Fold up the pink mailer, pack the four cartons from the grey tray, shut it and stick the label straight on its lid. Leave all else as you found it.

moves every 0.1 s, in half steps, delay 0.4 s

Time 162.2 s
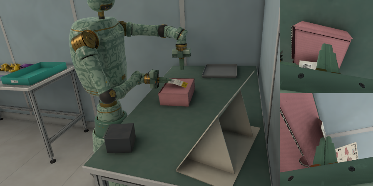C522 R533621584593508464508400497000e441616545 L554611604499600500594501465000e535558677

L488568446
L493552474
L499530493
L500522500
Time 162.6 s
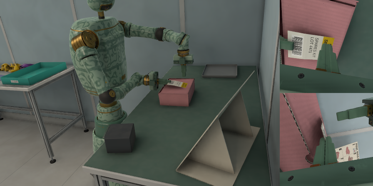C522 R533623584593508464508400497000e440617545 L552616582499600501593501465000e530559653

L499518501
L500510500
hold
hold
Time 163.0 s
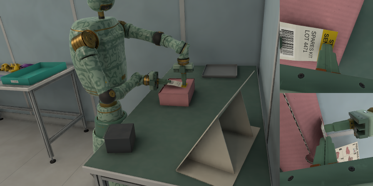C522 R533623584593508464508400497000e440617545 L551626578499600500594501465000e524565645

R499498501500500500514
R499498501500500500509
hold
hold
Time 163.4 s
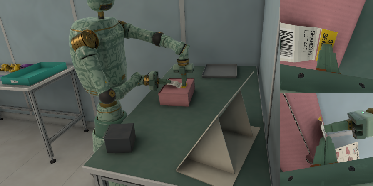C522 R533623584593509464508400497000e440617545 L551627578500600500594500465000e524565645

R496500501
R480498508
R463498512
R458498514
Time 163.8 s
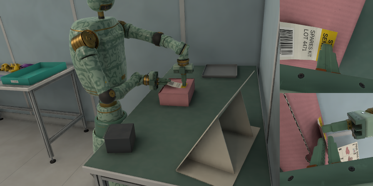C522 R532623584593509464508400497008e440617545 L551627578500600500593500464000e524565645

R462494497501500501500 L491504502
R469490458 L476488509
R474484424504500504500 L460480515
R480480410507500507500e477466413 L457490518
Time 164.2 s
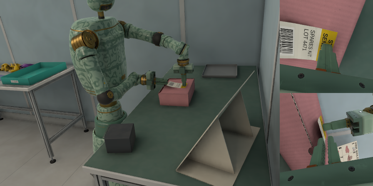C522 R527622586593509464508400497008e437618545 L551627578500600500593500464000e524565644

R490480409509502510500e487458414 L464512514
R504482407516504515500 L481522509
R513480407520506519500 L494518503
R516480407522506521500 L499510501
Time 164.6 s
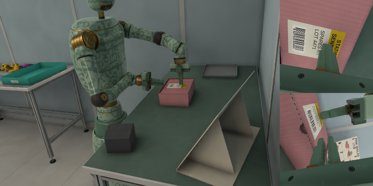C522 R521620576593512465511401495008e430617537 L546624580500600500593500464000e527565649

R517480409523506519500
R518482407525506521500
R518482410523506522500 L491504502
R518480410523506522500 L476488509
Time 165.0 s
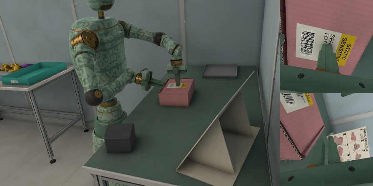C522 R521616556590527465522404482008e428606520 L542627581500600500594500465000e527567652

R513482426519504518500 L460480515
R505488461511502509500 L457490518
L462510515
R500500500 L481520509
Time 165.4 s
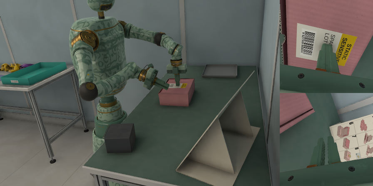C522 R525611536583546468535413465008e427593506 L541627581500600500594500465000e527567652

L496518501
L500510500
hold
hold
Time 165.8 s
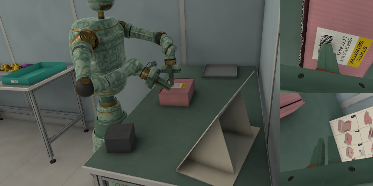C522 R526609528579553470539418458008e426585501 L533627584500600500593500465000e529567657

hold
hold
R500500500500500500540 L504464507500500500540
R500500500500500500540 L509424522500500500540
R500498500500500500521 L524420554500500500535
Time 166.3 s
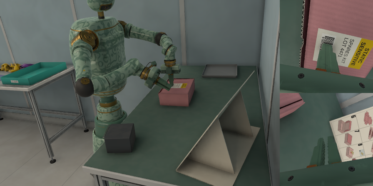C522 R526609529579553470539418458008e426585501 L533627584500600500594500465000e529568657

R499498501 L537444582
L546460598
L548468603
L549470604
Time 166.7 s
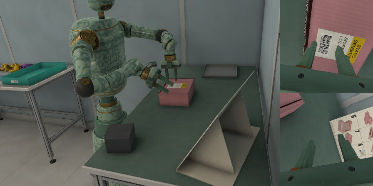C522 R526610528579553470539418458049e426586501 L535618587500600500593500464051e531563659

L546470604
L548468603
L545470597
L528482561
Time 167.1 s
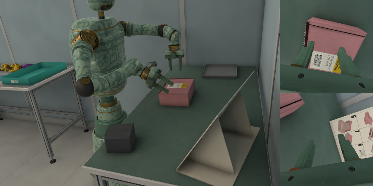C522 R526610528579553470539418458050e426585501 L545610608500600499593499465051e535557678

L510492523
hold
hold
hold
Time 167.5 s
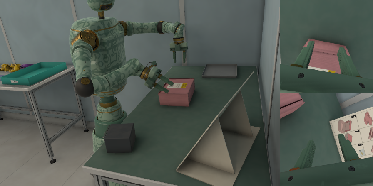C522 R526609529579553470539418458050e426585501 L555604629500600500594499465051e534554697

hold
hold
hold
hold
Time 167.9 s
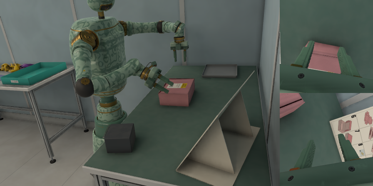C522 R526610528579553470539418458050e426585501 L555604630500600500593500464051e534553699

hold
hold
hold
hold
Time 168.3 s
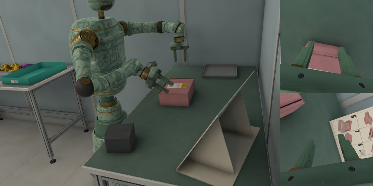C522 R526610528579553470539418458050e426585501 L555604630500600500593500464051e534553699

hold
hold
hold
hold
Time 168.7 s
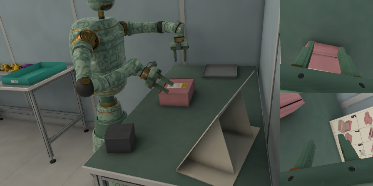C522 R526610528579553470539418458050e426585501 L555604630500600500593500464051e534553699

done
